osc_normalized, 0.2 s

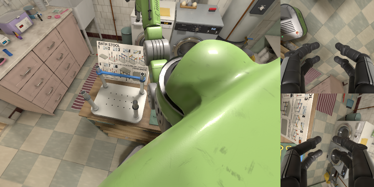R 585 -592 456, 41 -26 -87, 66 -57 48, 24, tips 18 -20 146, 18 20 146, -18 21 146, -18 -20 147. L 162 584 149, 0 0 -100, 26 97 0, 34, tips 18 25 146, 18 -25 146, -18 -25 147, -18 25 147. Base. Head -47 59. Camera 79 -51 802, 35 -38 -86, -73 -68 0

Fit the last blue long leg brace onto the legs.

[-0.014, -0.202, 0.103, -0.095, -0.031, 0.025, 0.61, 0.000, 0.000, 0.000, 0.000, 0.000, 0.000, 0.000, 0.000, 0.000, 0.000, 0.000, 0.000, 0.000, -0.003, 0.001, 0.000, 0.000, 0.000, 0.45, 0.000, 0.000, 0.000, 0.000, 0.000, 0.000, 0.000, 0.000, 0.000, 0.000, 0.000, 0.000, 0.000, 0.000, 0.000, 0.000, 0.000]
